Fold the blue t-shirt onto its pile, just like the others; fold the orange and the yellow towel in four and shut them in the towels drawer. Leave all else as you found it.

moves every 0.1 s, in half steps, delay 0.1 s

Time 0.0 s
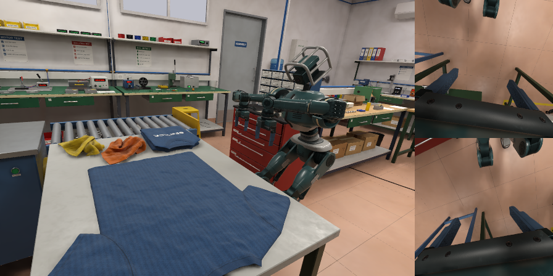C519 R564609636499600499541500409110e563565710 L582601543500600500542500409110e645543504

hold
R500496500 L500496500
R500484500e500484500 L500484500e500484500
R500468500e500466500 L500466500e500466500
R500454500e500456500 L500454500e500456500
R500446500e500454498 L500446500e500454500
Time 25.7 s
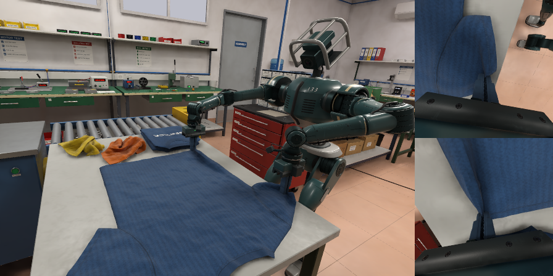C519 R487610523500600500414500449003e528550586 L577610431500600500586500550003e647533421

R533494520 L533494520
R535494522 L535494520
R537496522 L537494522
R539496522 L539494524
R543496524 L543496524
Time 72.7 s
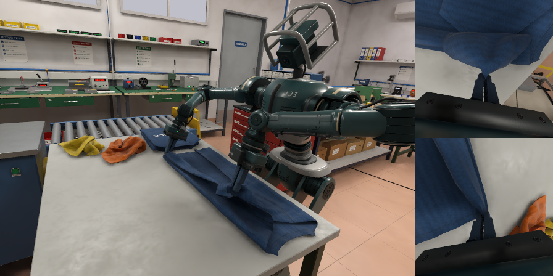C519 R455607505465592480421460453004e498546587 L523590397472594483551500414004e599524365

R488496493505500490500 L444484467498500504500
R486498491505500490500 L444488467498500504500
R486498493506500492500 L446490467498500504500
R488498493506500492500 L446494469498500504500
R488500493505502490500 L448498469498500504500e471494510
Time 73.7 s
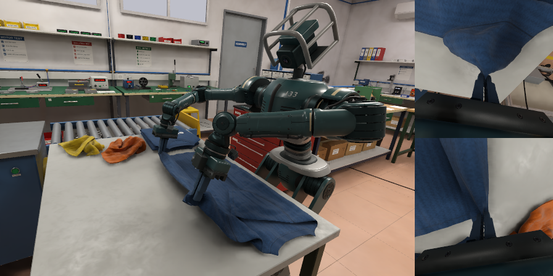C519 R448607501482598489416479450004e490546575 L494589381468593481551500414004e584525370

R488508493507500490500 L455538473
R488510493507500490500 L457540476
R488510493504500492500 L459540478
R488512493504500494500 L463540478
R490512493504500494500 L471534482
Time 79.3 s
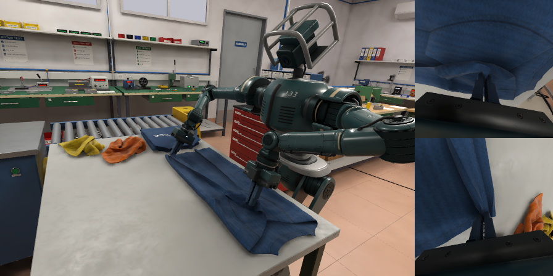C519 R461612508454585473427447457006e504546593 L539608406474595483551499414007e603533363

R496494498507500490511 L498494498502502500515
R494494498509500486500 L494492500502502496500
R492498498511502483510 L490488497504500492500
R492500494513502477500 L480484493507500488500
R490500491518500471506 L471482488509500482500
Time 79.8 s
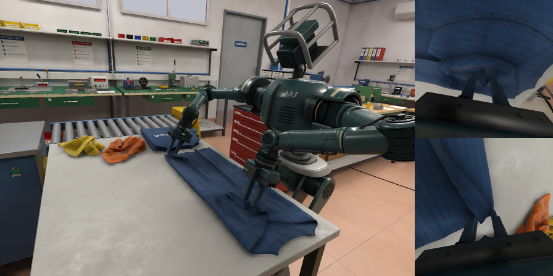C519 R459611508464591479422458454035e500546590 L538606405476596486550500414031e603531363

R490502491518500469500 L461490484511500479500
R492504492518500469500 L455502483513500479500e451490513
R494506494518500471500 L459518486513500479500
R500508496517500475500 L467530490513500479500
R518508507511500483500e489496481 L488536499509500486500
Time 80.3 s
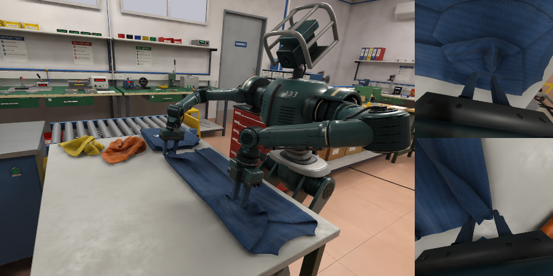C519 R457611506490599494414489450041e492548577 L528605402494600497550500414031e593529366

R535506518507500490497 L508534508502500494500
R539502522 L527520518502500496500
R533502520500500498506 L535506522504500492500
R527502518 L545502525505500490500
R527502516500500500497 L550500529504500492500
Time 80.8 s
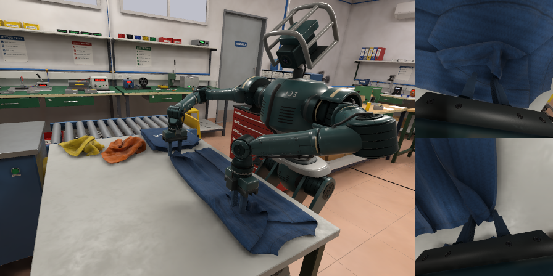C519 R464612509499600500414499450037e492547578 L530611404502600502550501414031e590532367

R527500516 L554500531504500492500
R527500516 L554500533507500490500
R527500516500500498500 L552500533507500490500e516498495
R529500518 L552500531505500490500e514494495
R533500520 L556500531505500490500
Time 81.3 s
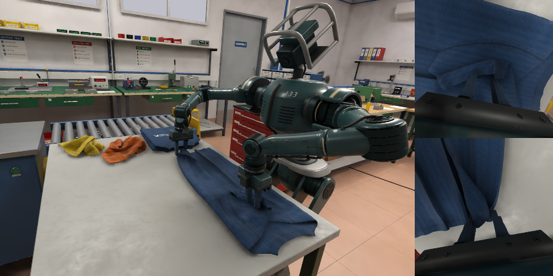C519 R472613513499600500414499449034e496546584 L545612413511599507550501414031e594533365

R535500520 L558500533505500490500
R535502520 L558500533507500490500
R533500520500500500497 L554498531507500490500
R525498515500500500509 L541498524505500490500
R517496511 L527496518504500492500
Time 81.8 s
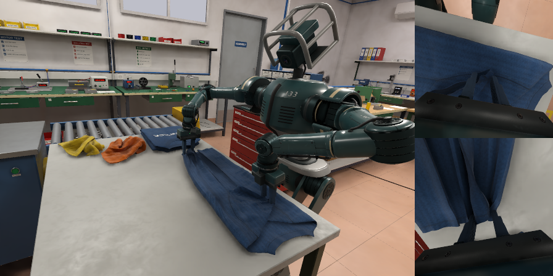C519 R481613519499600500414500449031e500544590 L560611421519597512550501414031e599534364

R508488504 L514488509504500494500
R502476502 L504476502
R500456500 L498460498
R498444500 L496450498e510470499
R500446498 L496452496
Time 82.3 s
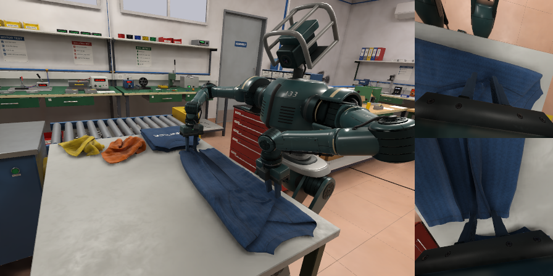C519 R483607520500600500414500450033e502543592 L563606424523596514550501414031e600532364

R500460498 L496462496
R500478500 L496480498
L498494500
hold
hold
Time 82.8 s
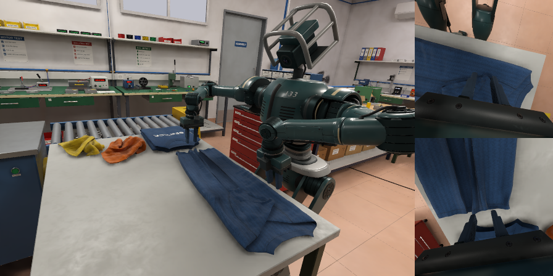C519 R483598520500600500414500449033e502541593 L563598423523596514550501414031e601528364

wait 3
B499499500
B498495500
B497491500
B496488500
B495484500
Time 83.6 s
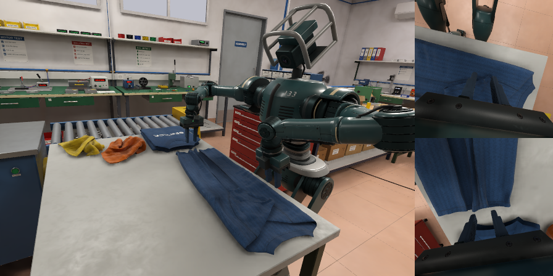C519 R483598523500600500414500449033e502541595 L562598426523596514550501414031e601528366

B493481500
B492478500
B491475500
B490472500
B489470500
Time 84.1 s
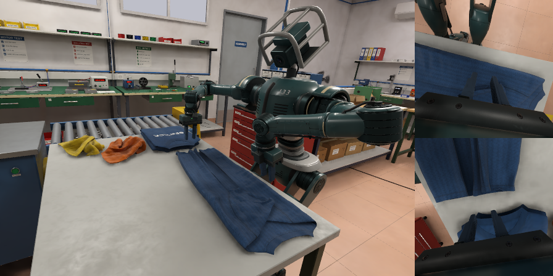C519 R481598533500600500414500449033e500541606 L560598436523596515550501414031e599528377

B488468500
B488466500
B488464500
B487463500
B486462500
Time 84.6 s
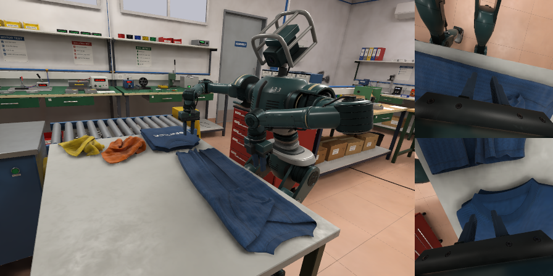C519 R477598554500600500414500449033e497541624 L556598457523596514550501414031e595528395

B486461500
B486461500
B486461500
B486461500
B486461500
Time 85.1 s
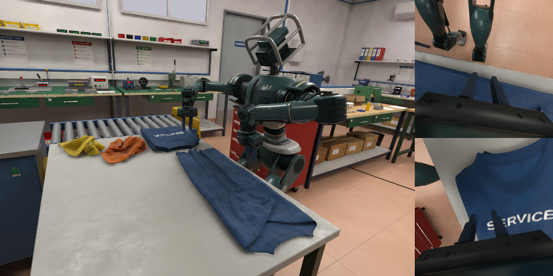C519 R473598576500600500414500449033e493541646 L552598479523596514550501414031e591528417

B487462500
B487464501
B488466501
B488468500
B489470500
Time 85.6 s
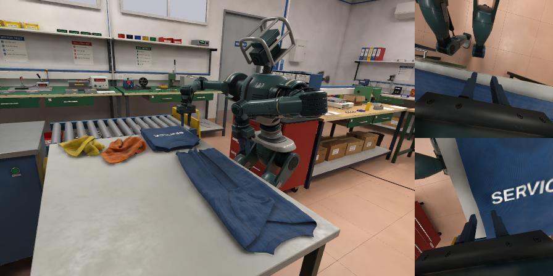C519 R469598594500600500414500449033e488541667 L549598497523596514550501414031e588528438

B490472500
B491475500
B492478500
B493481500
B495484500
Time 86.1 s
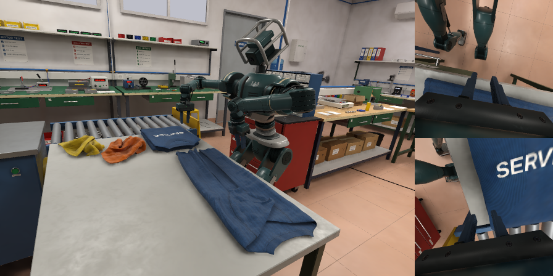C519 R466598610500600500414500449033e486541682 L546598513523596514550501414031e585528453

B496487500
B497491500
B498495500
hold
hold
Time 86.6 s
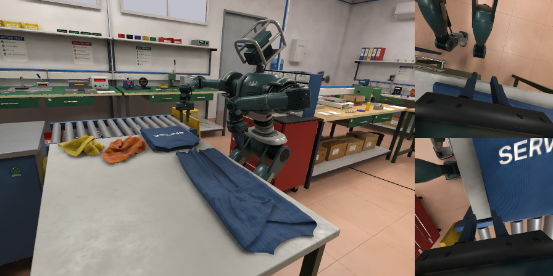C519 R465598616500600500414500449033e484541688 L545598519523596514550501414031e584528460

hold
hold
R502500498 L498500500
R507498486498508500500 L486500491
R516496473498516502504 L471500484498500502505
R524494457496524504500 L451500475498500504500
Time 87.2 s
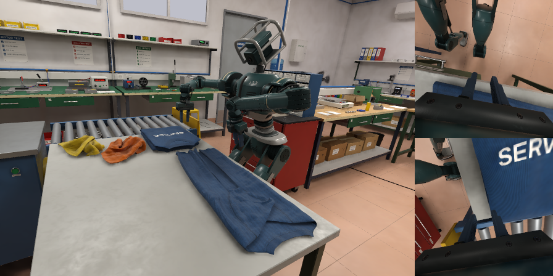C519 R466598615500600500413499451033e484541688 L544598518523596514550501414031e583528460

R533492446494532504506 L440500471498500504506
R535494440494534504500 L434500470498500504500
R536494438494534504503 L433500472496500506503
R538496438494536504500 L435500474496500506500e467490510
R538496438494536506503 L437502476496500506503
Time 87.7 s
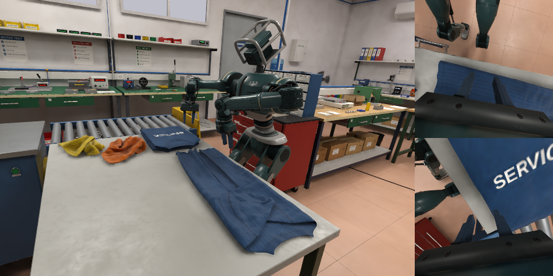C519 R473597602496600496404495474042e476544678 L530598512521597513551501414041e576528461

R538498438494536506500 L437500480496500506500
R538498436494536504500e468510424 L439500482498500506503
R538498436494536504500e471510418 L441500485498500506500
R538498436494534504505e475510414 L443500487496500506503
R540500436494534504500e479512411 L445500489496500506500
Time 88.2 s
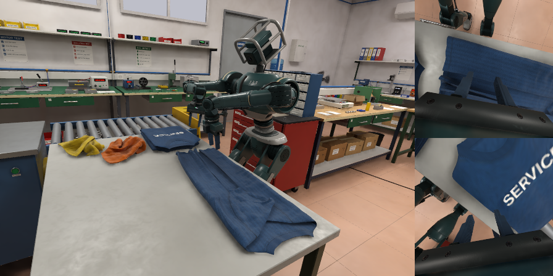C519 R483596585490599493401491507045e467547659 L513598506516598510551500414047e567527465

R540500436492536504500 L447500489
R540502434490536503500 L450502493498500504500
R540504434490534503500 L450502495
R540506434490534503500 L448504499498500504500
R540508434488534503500 L450506501
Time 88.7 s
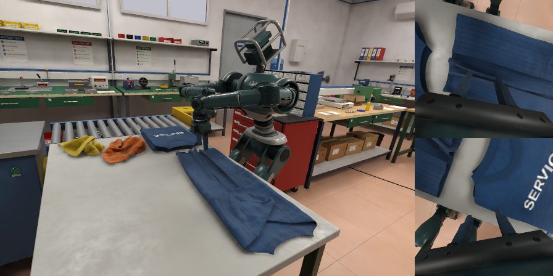C519 R495596566483598490410489542050e464551635 L497598503512599507550500414050e557528470

R540512434486534503500 L450510505
R542514432486534501500e521518419 L449512509500500502500
R542516430488534501500e523496413 L449512511
R540518430488532503500e527492415 L451512513498500504500
R540520432488532503500e535508422 L453514517
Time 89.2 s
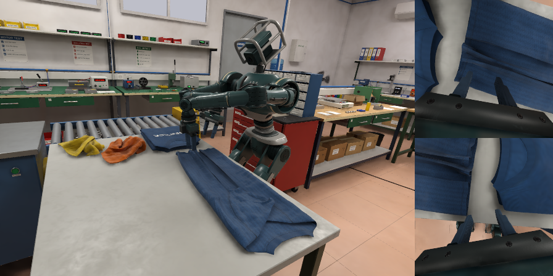C519 R506599548477596485428494569050e468555611 L483601505511599507551500414050e547531477

R540522434488532503500e540520428 L455514519
R533518446490526501500e537518442 L463512516
R524512461492518502500 L473510512
R513506479494510502500 L486504507
hold
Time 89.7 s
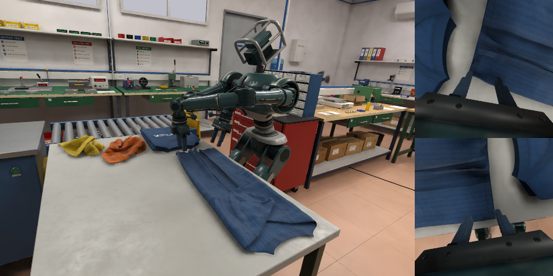C519 R515604532471594483448499585050e477558594 L473604509510599506551500414050e538535486

hold
hold
R500506500 L502508498500500502500
R500514500 L502516496
R500522500 L504524494
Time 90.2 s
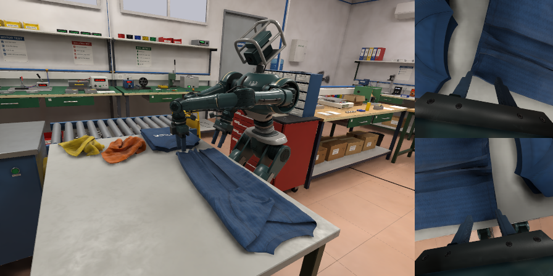C519 R516605531470594482449500586050e478558593 L473605509509599506550500414050e538535486

R500524500 L504528492
R500522502500500498500 L504526494
R500516500 L504518496498498500500
R500510500 L502510498
hold
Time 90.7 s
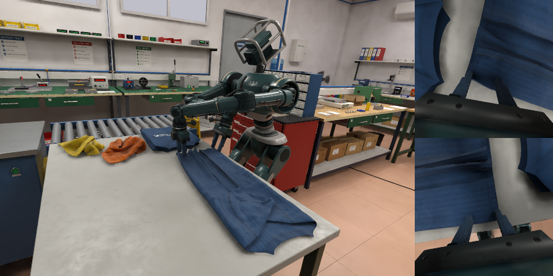C519 R515611531471594482449500586050e478561594 L474611508509599505551500414050e538538485

hold
L500500500
hold
R500502500 L500502500
R498506500 L500506500
R498508500 L502508500
R498508498 L502508500
R498506498 L500508500
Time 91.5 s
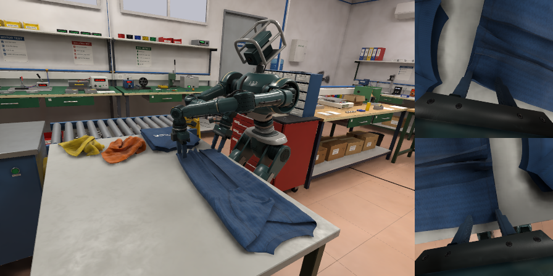C519 R515612531471594482449501586050e479562594 L474613508509599505551500414050e538539486

R498506498 L500508500
R498506500 L500506500
R498508500 L500506500
R498508498 L500508500
R496508498 L502508502
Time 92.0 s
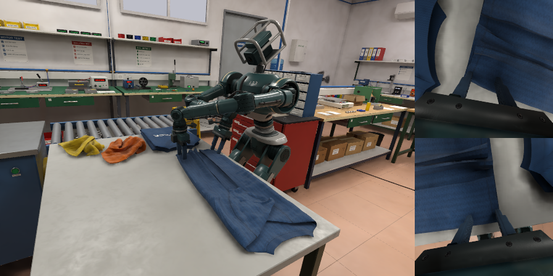C519 R515613531471594482449501586050e479562595 L474614508509600505551500414050e538540486

L502508502
R498508500 L500510500
hold
hold
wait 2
R498506498502500500495 L502508498500500500495
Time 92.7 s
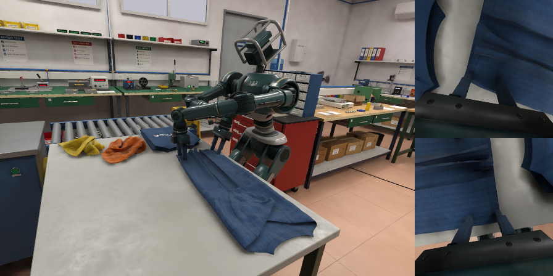C519 R515614531471594482449501586050e479563595 L474615508508600505551500414050e538540486

R500506496 L502508496
R500508494500500500493 L504506494500500500493
R502508494 L504508492
R502506496500500500494 L504508492500500500495
R502508494 L504508492
